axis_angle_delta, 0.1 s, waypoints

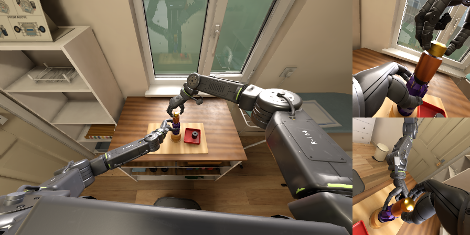R 538 39 267, 1 -1 -100, -31 95 -1, 35, tips 12 15 105, 20 63 106, 6 63 105, -8 34 55, -18 33 48. L 537 46 162, 41 -77 -50, -88 -47 0, 40, tips 12 -10 104, 20 -63 105, 5 -63 105, -9 -36 47, -18 -35 42. Base. Head 5 52. Camera 130 6 762, 61 5 -79, 8 -100 0

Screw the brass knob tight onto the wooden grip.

right position: -0.1 0.2 0.0; rotation: 0.04 0.01 1.00 16.9; gripper: 3.5; thumb: -0.1 -0.1 0.0; index: 0.0 0.0 0.0; middle: 0.0 0.0 0.0; ring: 0.0 0.1 -0.1; little: 0.0 0.0 0.0
left position: -0.1 0.0 0.0; rotation: 0.41 0.82 0.40 0.6; gripper: 2.6; thumb: 0.2 -3.2 -0.8; index: -0.2 1.4 -0.3; middle: 0.0 1.5 -0.5; ring: 0.1 0.1 0.1; little: 0.0 0.0 0.0
base: 0.0 -0.1 -0.1
head: -0.9 -0.1
